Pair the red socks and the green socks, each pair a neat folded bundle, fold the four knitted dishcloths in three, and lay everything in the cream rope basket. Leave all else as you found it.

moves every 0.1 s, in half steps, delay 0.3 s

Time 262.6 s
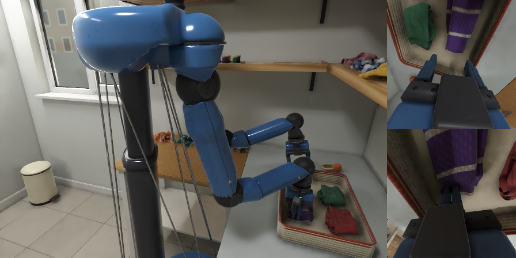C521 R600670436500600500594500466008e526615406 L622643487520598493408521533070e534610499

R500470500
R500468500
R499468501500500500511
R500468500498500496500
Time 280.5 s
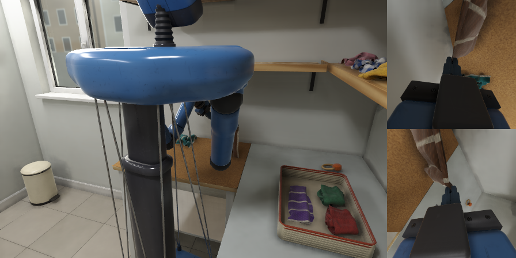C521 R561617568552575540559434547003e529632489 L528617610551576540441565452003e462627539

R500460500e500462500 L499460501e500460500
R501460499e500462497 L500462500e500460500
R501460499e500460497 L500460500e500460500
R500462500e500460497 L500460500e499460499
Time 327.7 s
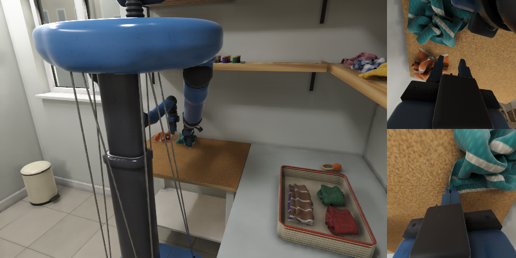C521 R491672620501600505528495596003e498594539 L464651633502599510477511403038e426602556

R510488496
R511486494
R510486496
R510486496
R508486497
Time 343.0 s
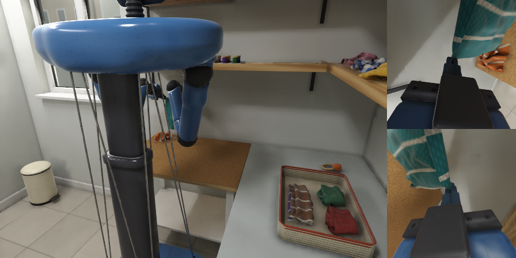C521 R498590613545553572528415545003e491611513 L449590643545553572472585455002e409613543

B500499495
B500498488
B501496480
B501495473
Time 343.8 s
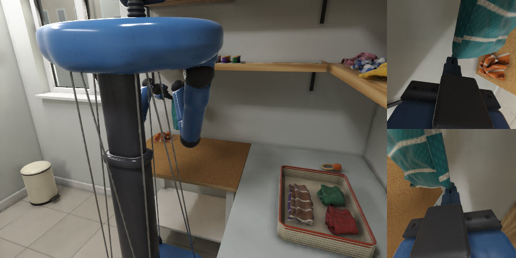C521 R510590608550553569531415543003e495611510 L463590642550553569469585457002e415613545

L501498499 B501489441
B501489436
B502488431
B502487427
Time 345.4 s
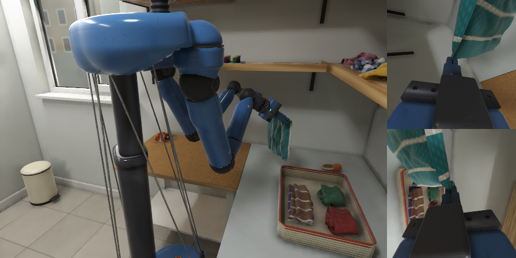C521 R610590500585553506553415504003e526612450 L606590557585553506447585496002e499613533

B502489440
B501490446
B501492452
B502493458
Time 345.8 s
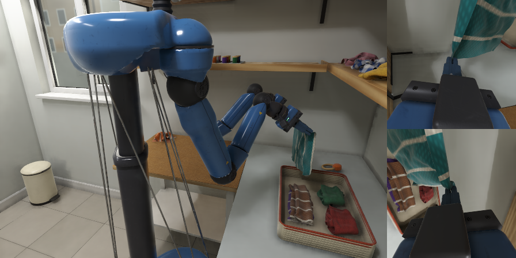C521 R618590464584553488553415493003e524612432 L626590520584553488448585507002e516613519

B501494465
B501495472
B501496479
B500497487
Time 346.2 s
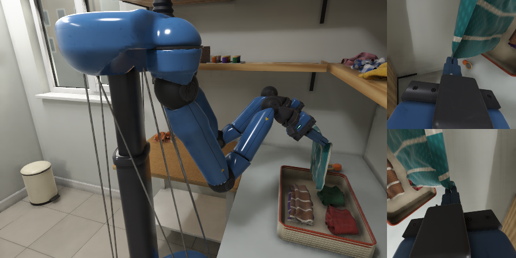C521 R619590441582553478551415486003e521612420 L634590497582553478449585514002e527613507

B500499495
hold
hold
hold
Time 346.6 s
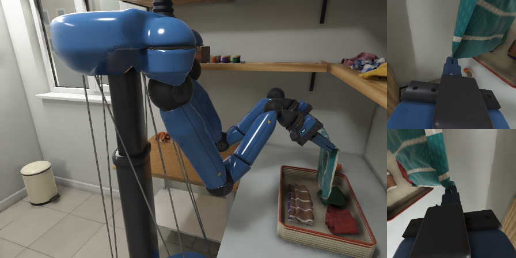C521 R618590429580553472550415483003e519612415 L637590483580553472450585518002e530613501

hold
hold
hold
hold
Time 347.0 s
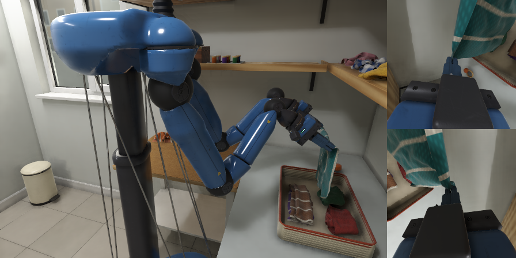C521 R618590430580553472550415483003e519612415 L637590484580553472450585517002e530613501

hold
hold
R497508500502502507500 L500508500503498506500
R496516499502504513500 L497516500507498513500
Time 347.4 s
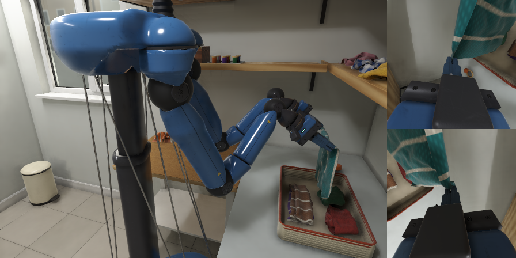C521 R618590429580553472550415483003e519611415 L637590484580553472450585517002e530613501

R497518497502504516500 L497518500509498514500
R496518499502504516500 L499520501509496514500
R496520499503504517500 L499520501507496515500
R494518497505504515500 L496518502507498515500
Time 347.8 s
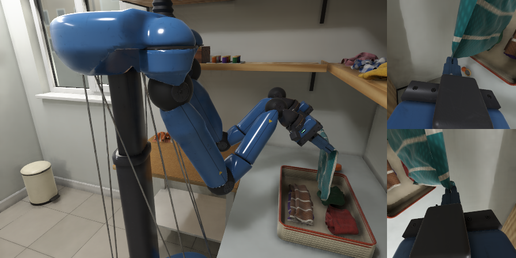C521 R617592429576558471555419481003e521611415 L636592484578558475445581520002e532613501

R494518497503504514500 L496518502509498514500
R496520499502504516500 L497518500509496514500
R496518499502504516500 L499518501509496514500
R496516499502504516500 L499518501507498513500
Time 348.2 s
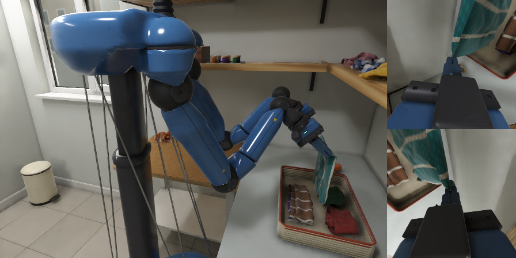C521 R616597429568567470564426477003e524609416 L636597484571568480436574523002e535611499

R497510500502502510500 L497510500
L499502501500500503500
hold
R499498499
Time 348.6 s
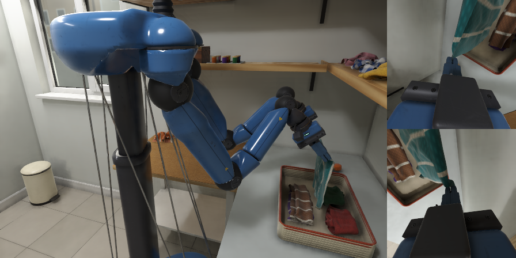C521 R616601429559575470571434475003e527607417 L636601484565575486429566526002e538610498

hold
hold
hold
hold
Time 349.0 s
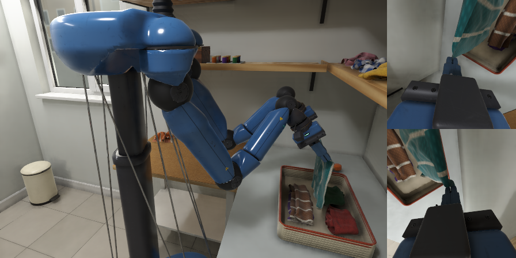C521 R616601429559575470571434475003e527607417 L636601484564575486429566526002e538609498

hold
hold
R500510497501500501500 L499510499501500501500
R498520496502500504500 L500518497502500504500
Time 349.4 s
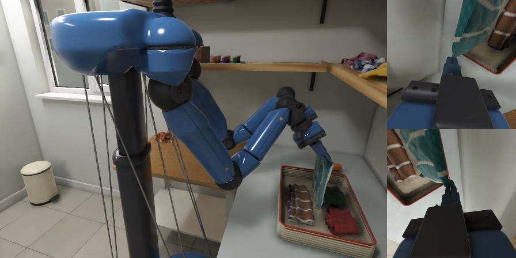C521 R616601429559575470571434475003e527607417 L636601484564575486429566526002e538609498

R498522496502500504500 L501520499502500504500
R500520494502500504500 L500518500502498504500
R498518496502500504500 L499518499503498506500
R499516499502500504500 L499516499
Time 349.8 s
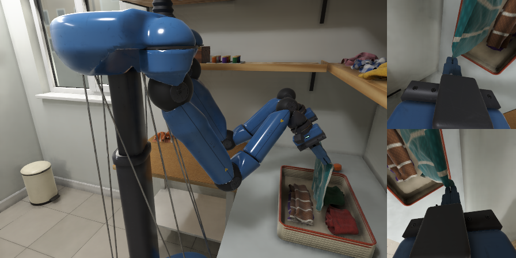C521 R615604428557577470572436474003e526608416 L636604484563576486428564526002e537610498

R496514502502500504500 L497514500502502504500
R493514502502500504500 L493514502502502504500
R490512504502500504500 L490512504502500504500
R487508505502500504500 L487510505502500504500
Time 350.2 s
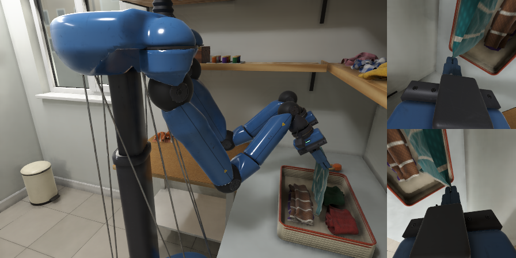C521 R615608428555579471574439473003e526608415 L636608484561579488426561526002e537610497

R483504506 L483506506502500504500
R480502506501500501500 L480502506
R476502508 L476500508
R475500509500500503500 L475500509500500503500
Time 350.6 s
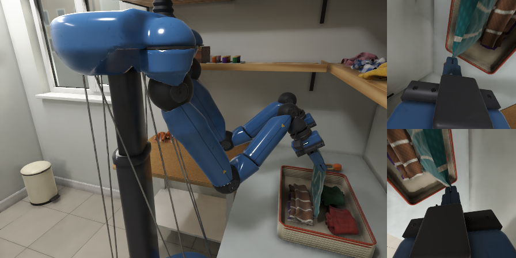C521 R613610428552580472576441473003e525609415 L633610485558581488424559528002e536610498

R475500509 L473500511
R475502509 L475502509
R476506508501500501500 L476506508500500503500
R478510506502500504500 L478510506502500504500
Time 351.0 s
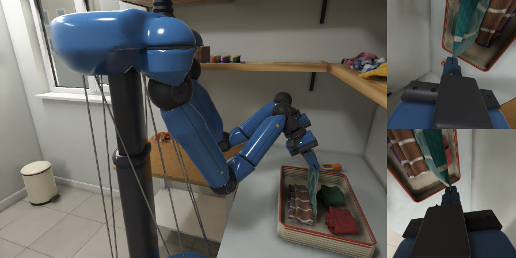C521 R608610430551581473577442473003e522610415 L628610487557581488423558528002e533612498

R479516508503500506500 L480516506502500504500
R482520508504500504500 L482520508500502506500
R482522508504500504500 L482522508500502506500
R482524508502498504500 L482524508500500506500
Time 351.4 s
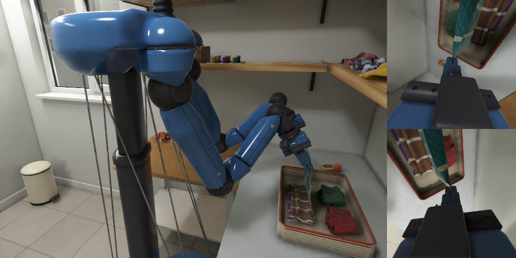C521 R603612432550583473578444472003e519612415 L623612488555583489422556528002e529614499

R482524505502498504500 L482524508500500506500
R482522505503500506500 L482522505502500507500
R483522506503500506500 L483522503503500506500
R485524505503500506500 L485524505502502504500
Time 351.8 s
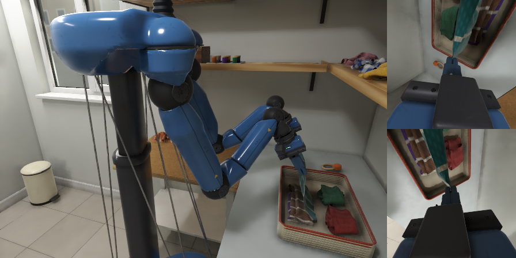C521 R599618434547585475580447472003e516613413 L619618490552585488420553528002e525615500

R485526505503500506500 L486524506500502506500
R486526506503498506500 L486524506502500507500
R486526506504498504500 L485526505502500507500
R487524505504500504500 L486526503500500506500
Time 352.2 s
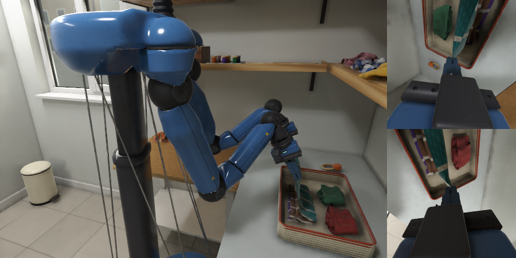C521 R595623435544587477582451470003e513615412 L616623491548587489418549530002e521616500

R493514502 L492516503500500503500
hold
R500500500
hold
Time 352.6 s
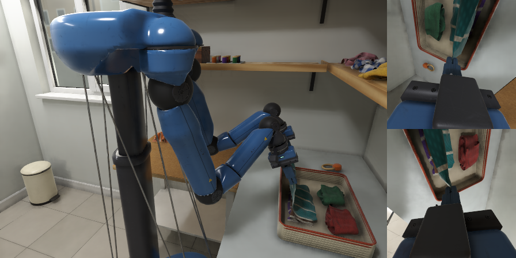C521 R592628436541589480584455469003e510616410 L613628492544589489416545530002e519617501

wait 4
R494502500 L497502503
R492506500500500503500 L494506503501500501500
R494508500 L494508503
R499510499500500503500 L499510501502500504500
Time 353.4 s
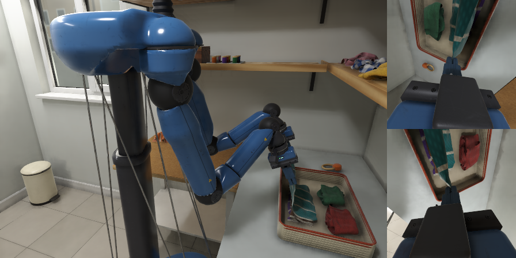C521 R592629436541589480584455469003e510616410 L613628492544589489416545530002e518617501

R503514497502500504500 L504514501500500506500
R508516494504500504500 L508516497500500506500
R515518493504500504500 L515518495500500506500
R521520492503498506500 L521518492502502507500
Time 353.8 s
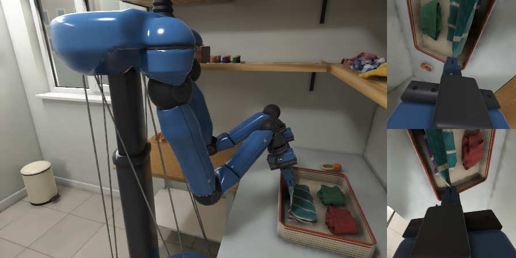C521 R591630436539590480585456470003e509616410 L612630493543590490415544530002e518618501

R524520492503498506500 L522518491
R525518491503500506500 L524520492502500504500
R524518492503500506500 L525520491502500507500
R525520491503500506500 L525520491500500508500
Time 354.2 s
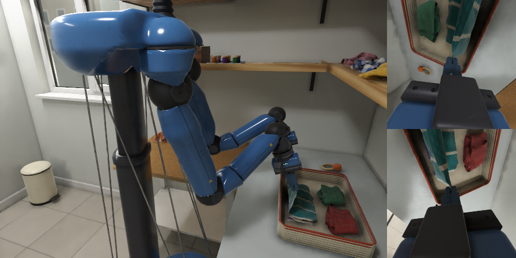C521 R595635434536592483587461469003e511616409 L616635492538592490413539531002e521616501

R527520489504500507500 L527518489502500507500
R529518489506500506500 L528518488502500507500
R528518491506498506500 L529518489502500507500
R527516489503498506500 L528516491502502507500
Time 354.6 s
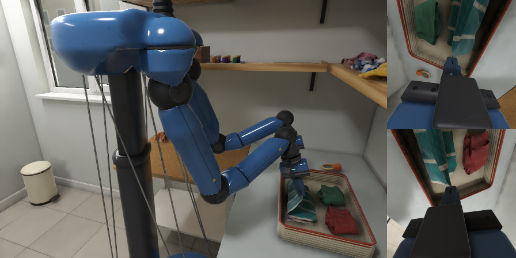C521 R601640432531594485588466468003e515614409 L621640490533594491411534532002e527614500

R528514488503500506500 L527516489502502507500
R528514491504500507500 L527514489502500507500
R528514491504500507500 L528512491502500507500
R528514491503500506500 L528512491500500508500
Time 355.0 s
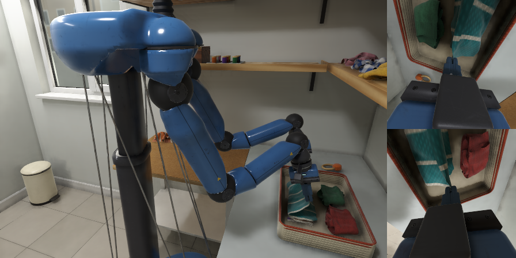C521 R607644430527596488590471468003e520612408 L628644487528596492410529533002e535611498

R527512489503500506500 L528512491500500508500
R525508491504500507500 L525510491500500506500
R514504494 L514504494500500503500
R506500497
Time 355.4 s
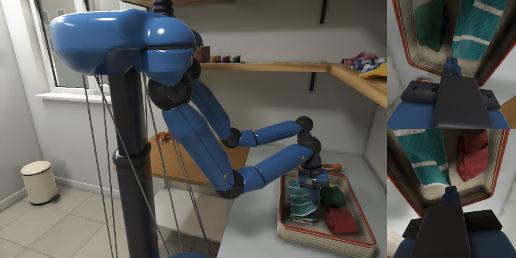C521 R614647428522597491591477467003e527610408 L634647485521597493408523533002e543607497

hold
hold
L500500500
hold
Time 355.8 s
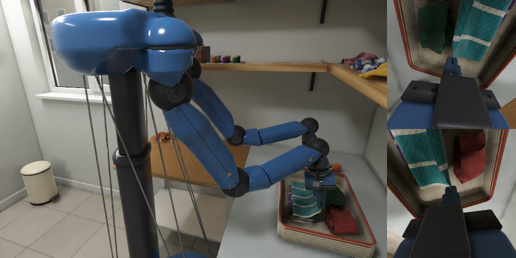C521 R617648427519598493592480466003e530607408 L637648484519598493408521533002e547603496

hold
hold
R497504500 L499502501
R497510500 L499508501
